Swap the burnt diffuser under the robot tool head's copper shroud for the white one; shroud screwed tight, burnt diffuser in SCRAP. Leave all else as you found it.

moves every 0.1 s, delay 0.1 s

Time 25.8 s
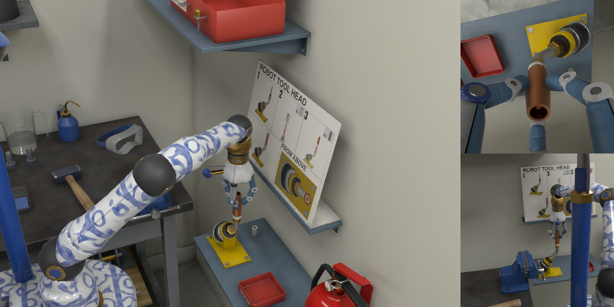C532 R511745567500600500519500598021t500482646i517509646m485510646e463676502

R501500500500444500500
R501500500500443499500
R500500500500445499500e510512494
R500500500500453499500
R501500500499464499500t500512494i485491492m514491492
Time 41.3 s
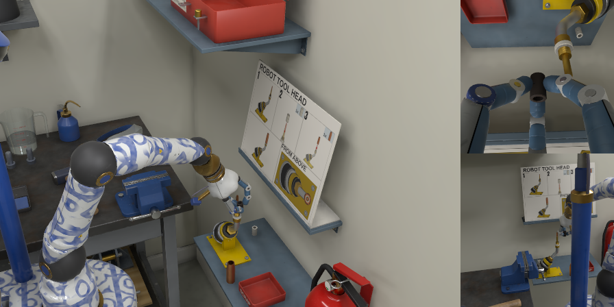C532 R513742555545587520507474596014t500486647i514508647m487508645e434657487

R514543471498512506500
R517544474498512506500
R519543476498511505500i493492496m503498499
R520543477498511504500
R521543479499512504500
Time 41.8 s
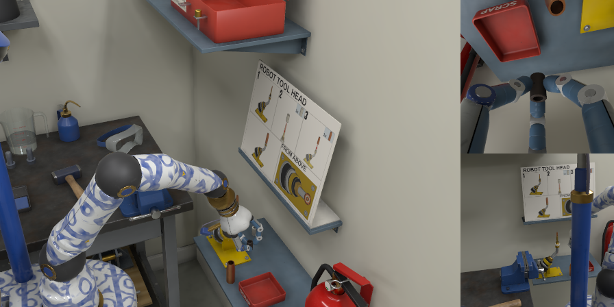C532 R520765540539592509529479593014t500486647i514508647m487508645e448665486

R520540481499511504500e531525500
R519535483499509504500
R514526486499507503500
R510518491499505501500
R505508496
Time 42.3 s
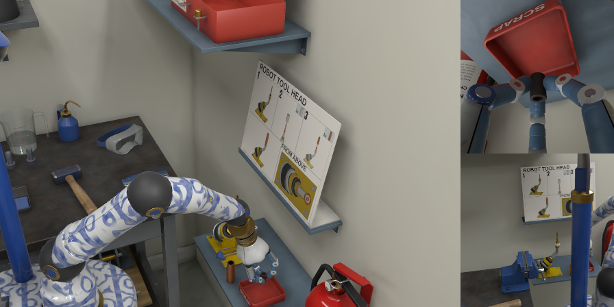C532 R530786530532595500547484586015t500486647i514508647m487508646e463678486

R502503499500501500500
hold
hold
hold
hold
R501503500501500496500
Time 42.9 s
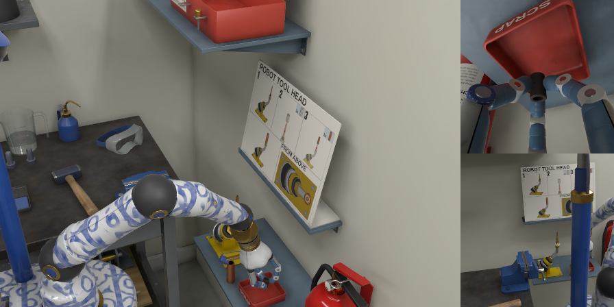C532 R531787529532595500549484586015t500486647i514508647m487508646e464678487

R502506500502500493500t501507497i492492495m502498499
R502509500502500493500
R502511499502500494500
R501513500
R499513500
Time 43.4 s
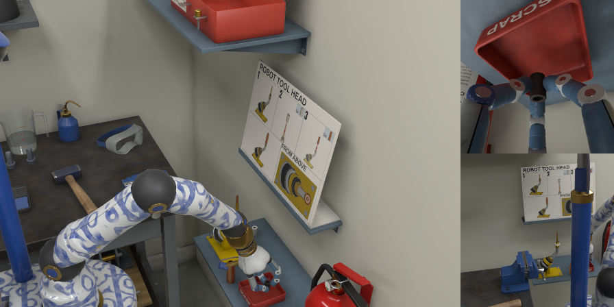C532 R533792529541591503547476585015t500485647i514508647m487508646e464677491

R500514500
R500512500t500505498i494494496m502499499
R500507500t500502499i498498499m501500500
Rt500499500i501500500m499500500
R500499500t500499500i501501500m499501500
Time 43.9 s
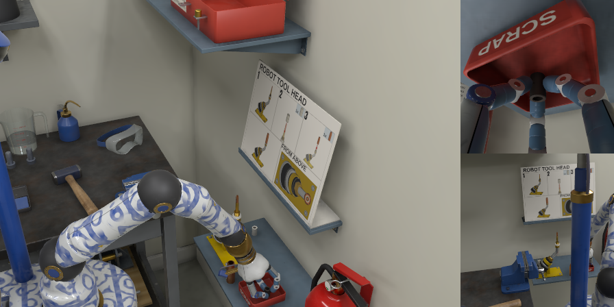C532 R532797530542591503547476585016t500485647i514508647m487508646e466679493

Rt500498500i502501500m498501500
Rt500498500i502501500m497501500
Rt500494499i505502499m495503500
Rt500493499i505503499m494503500
Ri504502499m496502500
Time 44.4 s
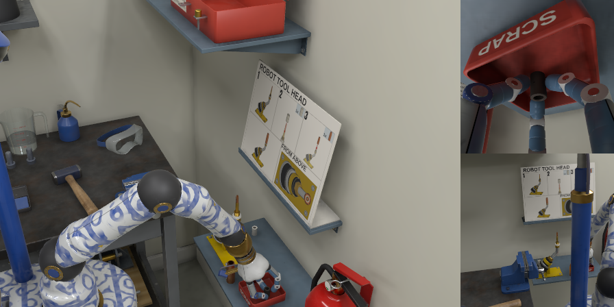C532 R532797530542591503547476585025t500480647i518510647m483510646e466679493

Rt500498500i502501500m498501501
R500498500t500497500i503501500m498501501
R500491500t500497500i503502500m497502500
R499482500
R495473502502502499500m498501500
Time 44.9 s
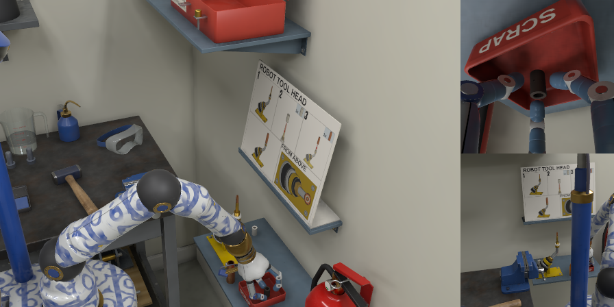C532 R533795530542591503547476585036t500474647i522513647m478513646e464677492

R490468505504504498500e479481493
R481464510507506498500e472475498
R473463515508508498500e464471505
R468462519509509497500e459470510
R466464520509509497500e456472511
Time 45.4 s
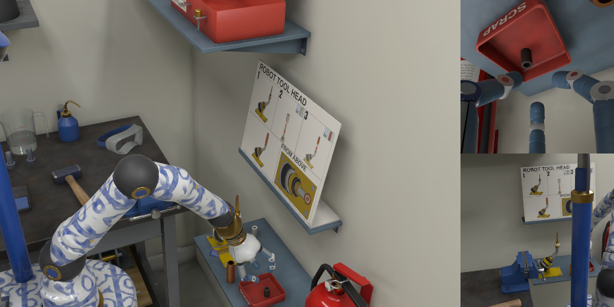C532 R523777535546588507554466577038t500473647i523514647m477514647e447664493

R466465522509509497500e456476512
R467468526509510498500
R468471531510512501500
R469474535511514504500
R471478538511515505500
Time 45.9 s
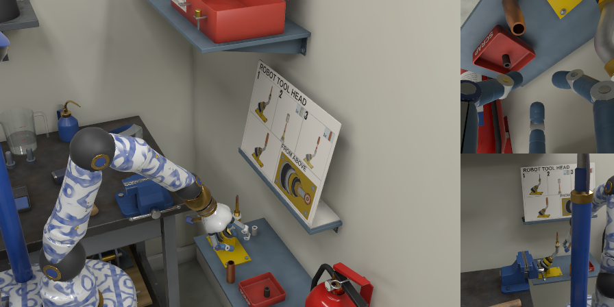C532 R507759548551585512566452558038t500473647i523514647m477513647e426654500

R474482542510515505500
R479489547509516506500
R487496550508516506500
R497506551506516506500
R506514549504516505500e549523527
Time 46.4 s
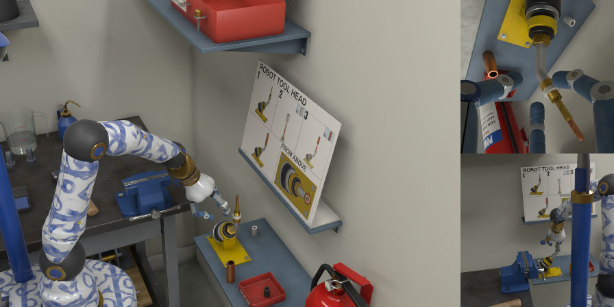C532 R496753569548587512582451531038t500473647i523514647m477513647e428655505

R515522544505516505500
R521527536507517505500
R525530526510519506500
R528532518513521507500
R531534511515522507500
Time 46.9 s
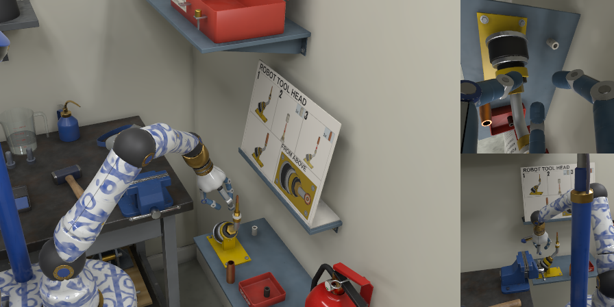C532 R505766591540591507592460494038t500473647i523514647m477513647e454672522

R532535508516522507500
R530532507515520506500
R527528505513518505500e521525502
R521521503510513504500
R515515502507509502500
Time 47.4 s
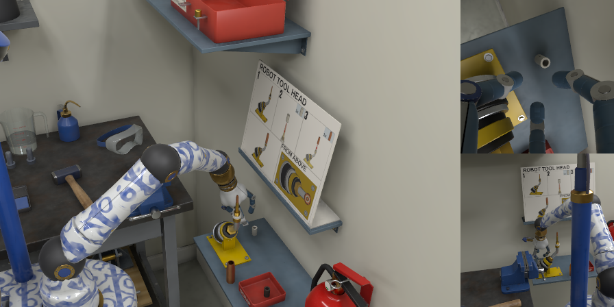C532 R519782595534593515586476455038t500473647i523514647m477513647e464683525

R508507501504505501500
hold
hold
hold
hold
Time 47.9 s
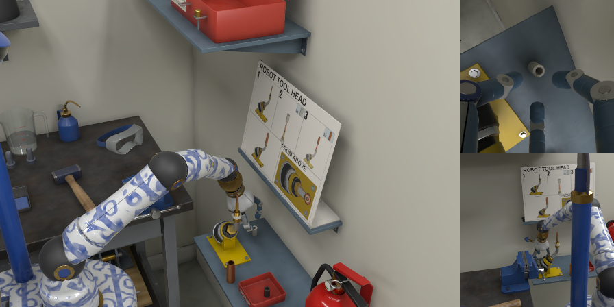C532 R522786596532593518582481447038t500473647i523514647m477513647e466687525

R504505502
R508511505
R510516506
R508517505
R505516503
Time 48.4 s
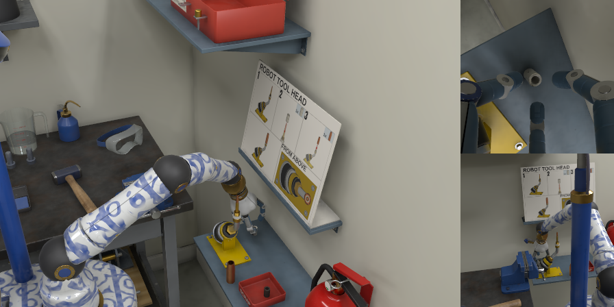C532 R526791598532593518583482447038t500473647i523514647m477513647e468691527

R502514502
R501513501
R500511500
R500507499
hold
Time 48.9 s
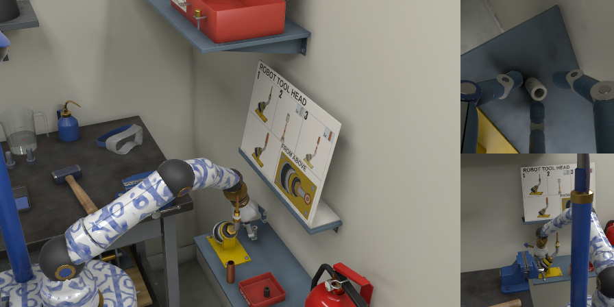C532 R526798599532593518583481447038t500473647i523514647m477513647e470696530

R500500500
Rt500503500i498498500m502499500
Rt500505500i496497500m504498500
Rt500505500
Rt500505500i496498500m504497500
Rt500505500i496498500m504497500
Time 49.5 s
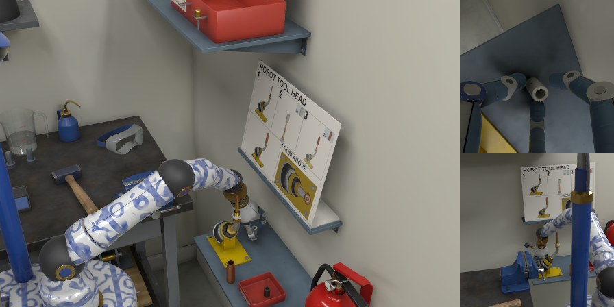C532 R527799599533593518582481447029t500478647i520511647m480512647e470696530

Rt500505500i496498500m504497500
Rt500505500i496498500m505498500
Rt500505500i496498500m505498500
Rt500505500i496498500m505498500
Rt500505500i495497500m505497500
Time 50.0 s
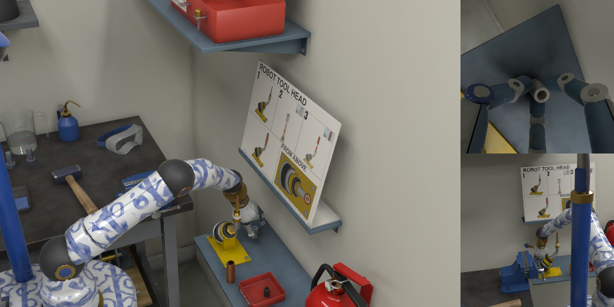C532 R526799599533593518582481447016t500486647i515509647m486508647e470696530

Rt500502499i496498498m504498498
Rt500505497i492495495m507495495
hold
Ri494497496
Ri495498497
Ri495498498
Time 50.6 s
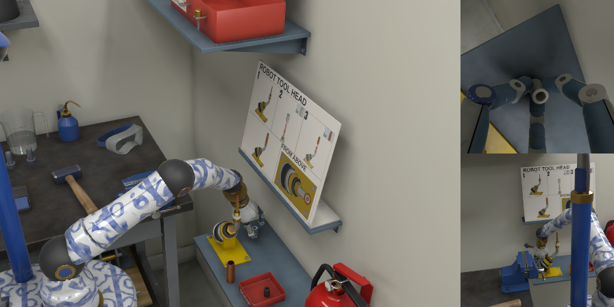C532 R526799599533593518583481447014t500486647i513507646m487508646e470696530

hold
R500498500
R500491500
R499481499
R494472497e494483490
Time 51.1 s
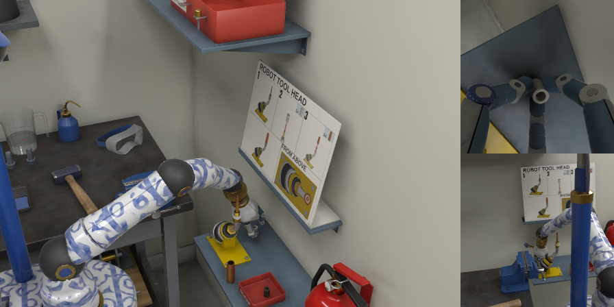C532 R527796599533593518582481447014t500486647i514508646m487508646e469694529

R488464496e491477487
R481459493499499500500
R475456490498499500500
R472455490498499501500
R473454488
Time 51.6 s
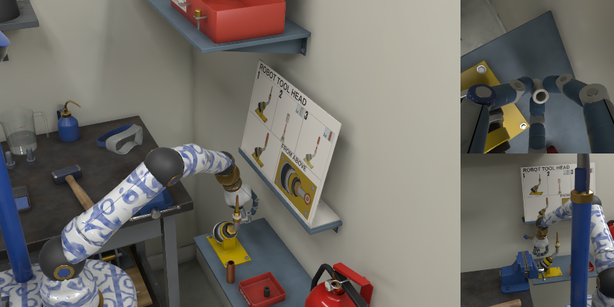C532 R518776595533593517583480448014t500486647i514508646m487508646e460678521

R477453486498499501500
R480452483498499502500e477475478
R485451479e479478475
R491451476499499503500
R495452474499499503500
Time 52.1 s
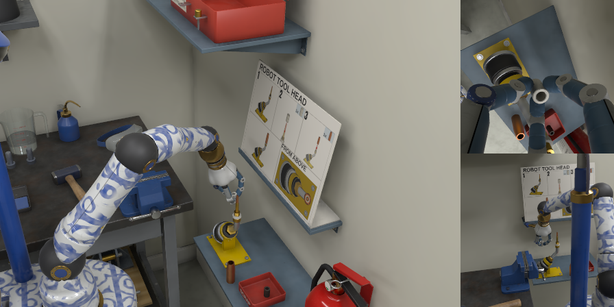C532 R507751586532594516584481449014t500486647i514508646m487508646e447664509

R499455472499499503500
R504462469498498504500
R509471467498497504500
R511483472498497504500
R509492480499498503500
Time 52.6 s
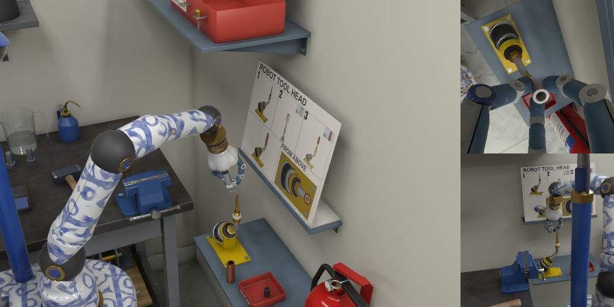C532 R508732571526595515587484453014t500486647i514508646m487508646e440659500

R506498489499499502500
hold
hold
hold
R499503500499500499500
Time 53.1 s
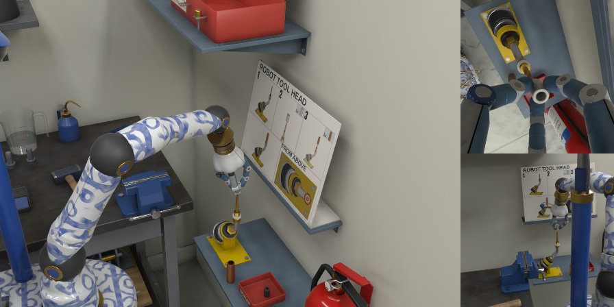C532 R510731567523596515588486454014t500486647i514508646m487508646e441660499

R498506499
R499507500499500499500
R500508500e503502498
R500510500
R500511499
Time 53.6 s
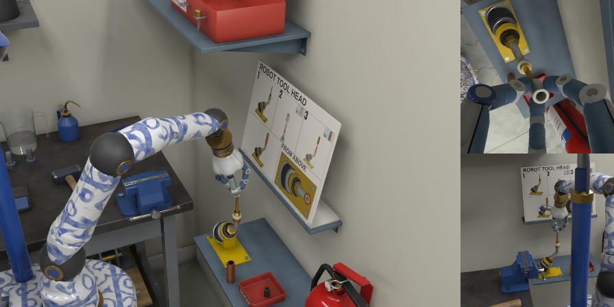C532 R510734567524596514588484454014t500486647i514508646m487508646e441660499

R500514500t500506497i495497498m506496497
R500517500
R500518500
R499518500
R500516500
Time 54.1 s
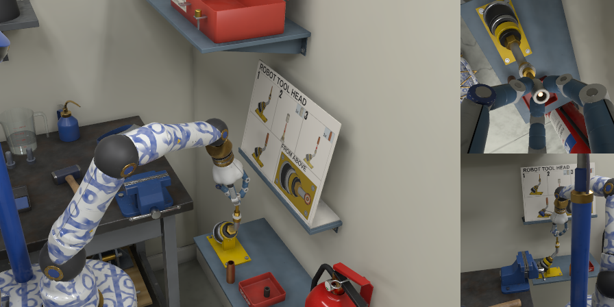C532 R510743567524596514588484454014t500487646i514508646m487508646e443661500

R500513500
R500510499
R500508499
R500505500
hold
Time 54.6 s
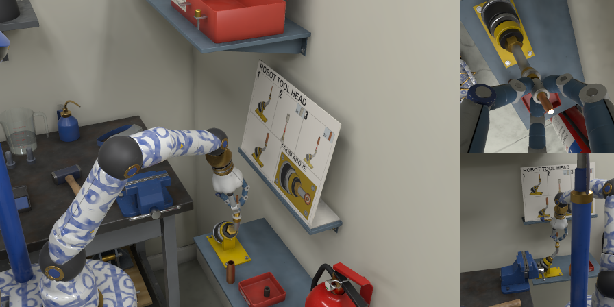C532 R510748567524596514588484454014t500487646i514508646m487508646e445662500

hold
hold
Rt500503499i497498499m503498499
R500498499t500500499i499500500m501500500
R500497499t500499500i501500500m499500500
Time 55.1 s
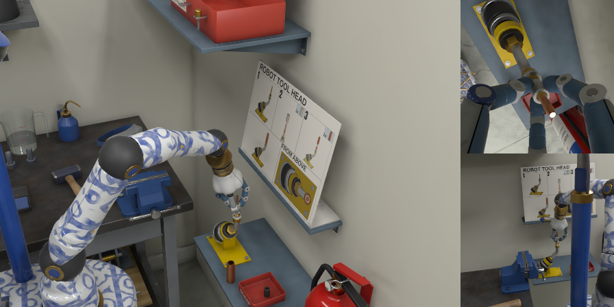C532 R510749567524596514588484454014t500487646i514508646m486508647e445662500

R500495500t500498500i501501500m499501500
R499488500t500498500i502501500m498501500
R499480500t500497500i502502500m497502500
R500472499t500491500i507504500m493504500e494496497
R500468500499499500500t500497500i502501500m498501500e494497496
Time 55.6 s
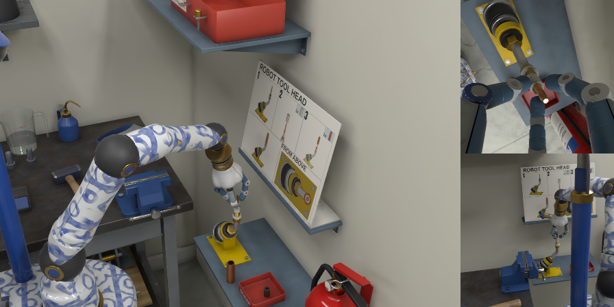C532 R510742567525596514588484454021t500483646i517510647m484510647e443661500

R499474499497491498500t500494500i506503500m495503500
R498483499495482497500t500491500i508505500m492505500
R496491497493475496500t500488500i510506500m490506500
R495495494492473495500t500491500
R491500492492472495500
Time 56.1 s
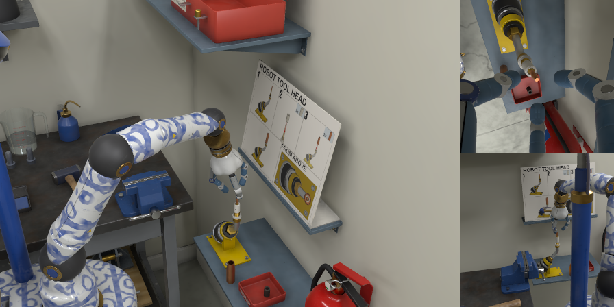C532 R509732566525596513596477482046t500469647i527516647m474516647e440660498

R489504490492472495500
R489507489492472495500e492497488
R489507490492472495500e494498488
R490509490492472495500e495498489
R491510490491472495500e496499489
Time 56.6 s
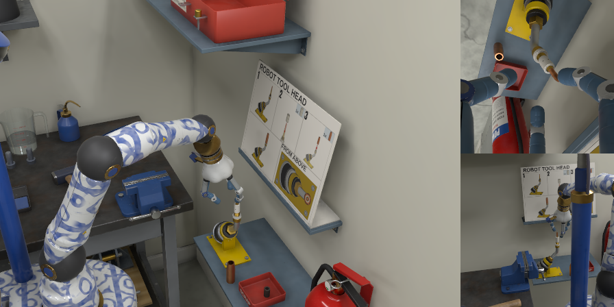C532 R503735561528595513589470535052t500466647i530517647m471517647e436658492

R492510490492472495500
R493511491492472496500
R495511492492472495500
R496512492492472495500
R496513492492472495500
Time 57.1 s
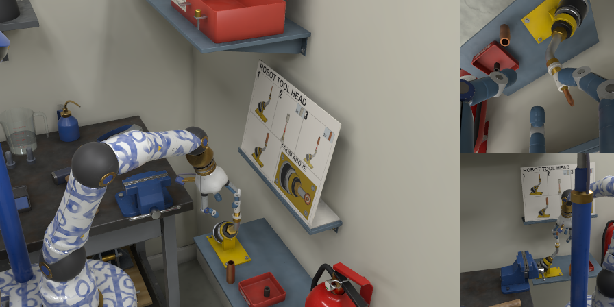C532 R500741556529595514555471578052t500466647i530517647m471517647e434658486

R497514492491472495500e511508485
R499515493491472495500
R500515494491473495500
R501516494491473495500
R502516495490473495500
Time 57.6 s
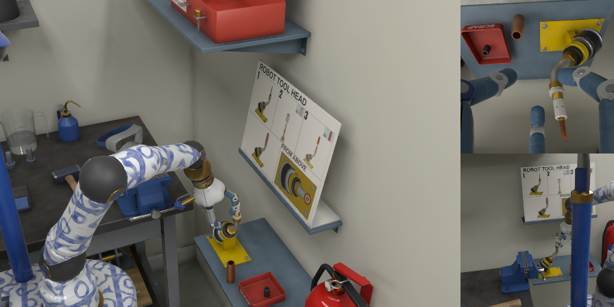C532 R499748552530594514506483598052t500466647i530517647m471517647e439661479

R502517494490472495500
R502517495491472494500
R502518495491473494500
R503517495491473494500e514512492
R503517495490473495500e514513491
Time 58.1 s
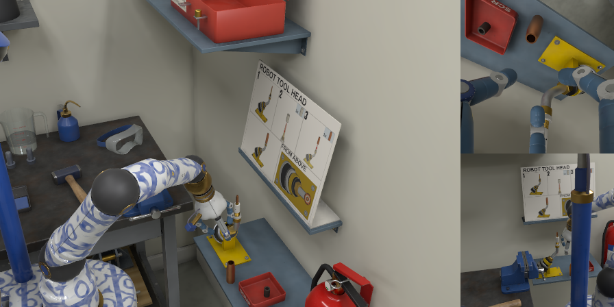C532 R500758550532594514456501590052t500466647i530517647m471517647e446666475

R503517494490473495500e512512492
R502518495491473494500e511511493
R502517495491472494500
R503517494491472494500
R503517494491473495500
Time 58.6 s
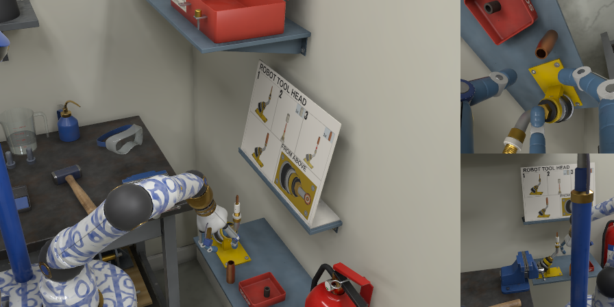C532 R502768547533593515416522550052t500466647i530517647m471517647e454674470

R502516495491475495500
R502514496492478495500
R501511497494483496500
R501507497496488497500e505507495
R501503498498494499500e503505496
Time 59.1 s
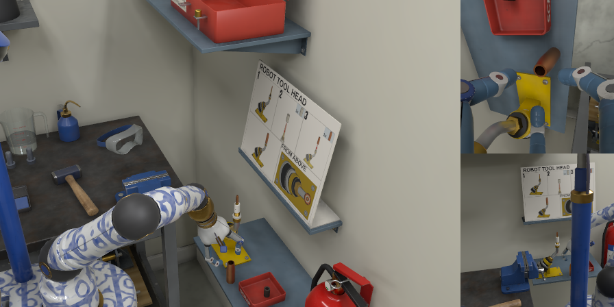C532 R503774545534593515406532516052t500466647i530517647m471517647e457677468

R501501499499498500500
hold
hold
R503503501499500503500t500501500i499499500m501499500
R506508503497500507500
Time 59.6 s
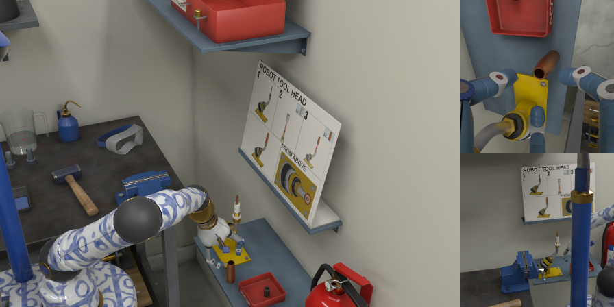C532 R503775544534593515406532512052t500466647i530517647m471517647e458679467

R509515504495500512500m500499500
R509519505493500515500
R507521504492500517500
R504522503492500516500t500503500i497499500m503499500
R501520501494500512500t500502499i497499499m503499499
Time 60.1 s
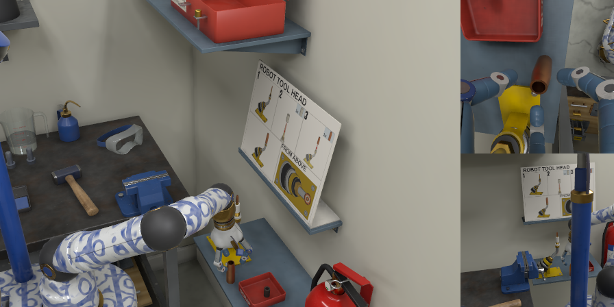C532 R506785546506600503401506509049t500468647i528516647m472516647e472692475

R500517500497500507500t500506498i492496497m508495497
R500515500t500501500i499500500m501499500
R500514500t500504500i495497499m505497499
R500508500t500499501i501500501m499501501
Rt500502500i497498500m503498500
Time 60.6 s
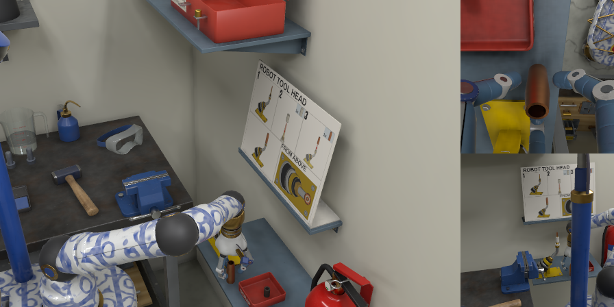C532 R506793546500600501400500509038t500472646i523514645m477513646e475698478

R500500500499500500500t500507498i492495497m509495497
Rt500501501i500500501m501500501
Rt500503501i498499501m502499501
Rt500502501i500500502m501500502
Rt500504500i497498501m503498501
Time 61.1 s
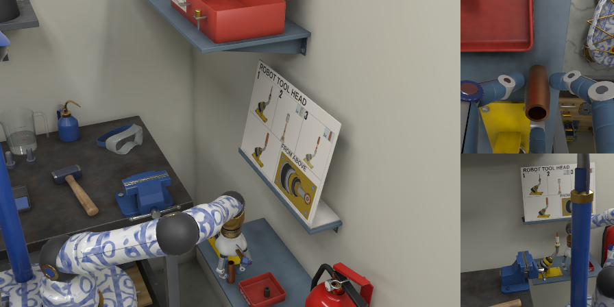C532 R506793546500600500400500509030t500477646i520512646m481511646e476698479

Rt500505500i497498500m504498500
Rt500504500i496498500m504497500
Rt500504500i498499500m505497500
Rt500502499i497498499m503498499
Rt500507497i491494495m509495495
Rt500511494i485491491m514492491
Rt500509496i488493494m511494494
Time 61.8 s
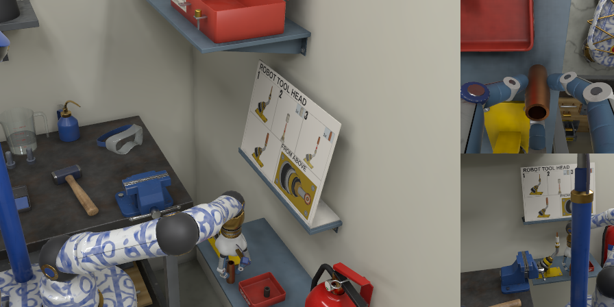C532 R506793546500600500400500509022t500480647i517510647m485509647e476698479

hold
Ri489494495
hold
hold
R500491500e498499496
R500482500
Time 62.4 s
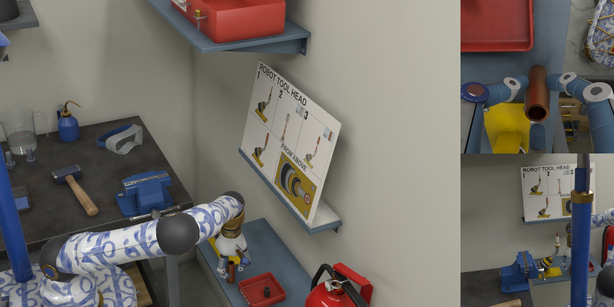C532 R506792546500600500400500509021t500481646i517510646m485509646e475698478

R500472500500502500500
R499465501500503500500
R498458504500504500500t500509496i488493494m511493494
R497453508501505500500t500511495i486492493m513492492e489481503
R496451512500506500500t500512495i484491492m515491492e490482506
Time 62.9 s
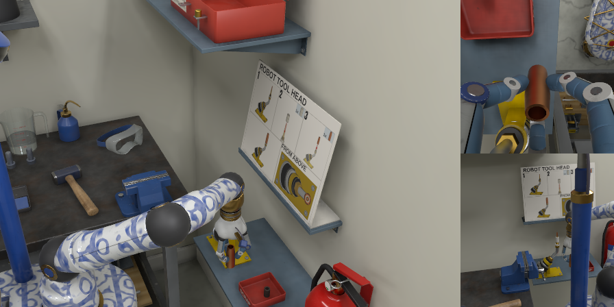C532 R506775547501600500401501514021t500481646i517510646m485509646e471691478

R496451514500506501500t500512494m515491491
R496451515500506501500
R495452515500505501500
R495451515500505500500
R495452515500506500500
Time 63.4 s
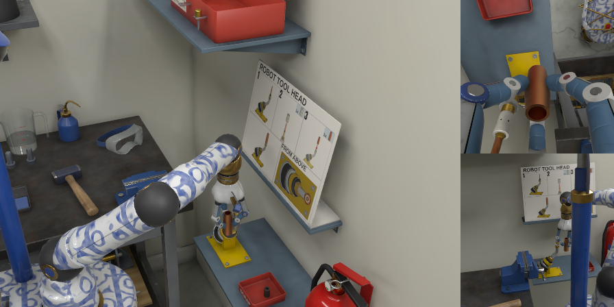C532 R503747556500600500403500525021t500481646i517509646m485508646e464679485

R497453515500506500500e493490517
R501455516500506500500
R510464518500506501500
R517475519500506500500
R520488515500504500500
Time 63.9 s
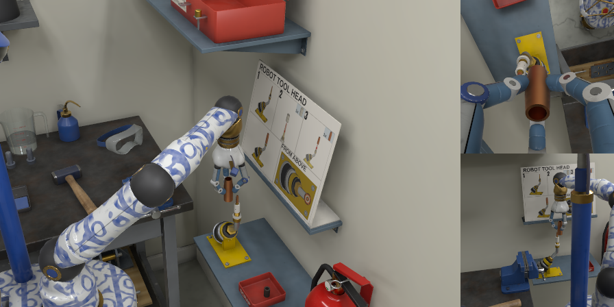C532 R505727564500600501406500535021t500481646i517510646m485508646e462676494

R516495510500502500500
R509499505
R503500502500501499500
hold
R500499499
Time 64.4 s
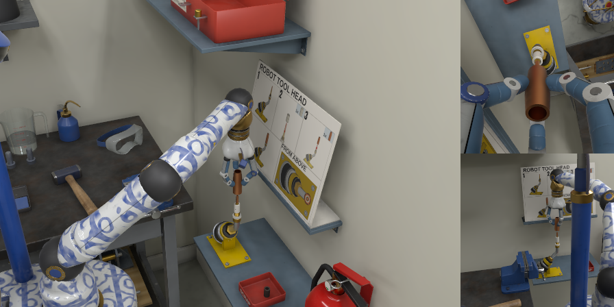C532 R511725567500600500408500538021t500481646i517510646m485508646e465679502

hold
hold
R500505500
R501512499500500501500
R501517499
R500519500
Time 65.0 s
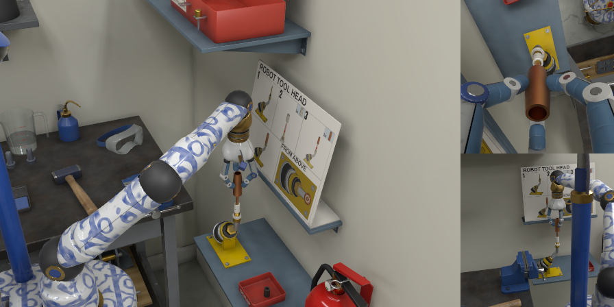C532 R511728567500600500408500538021t500481646i517510646m485508646e466680501

R499517500
R500514499
R500511499
R500511500e505505496
R500513501
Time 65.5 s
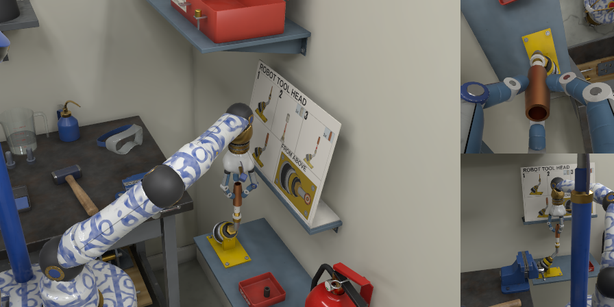C532 R511737567500600500408499538021t500481646i517510646m485508646e468681499

R500515500
R500513500
R500510500
R500508499t500512495i485490492m515492492
R500506499
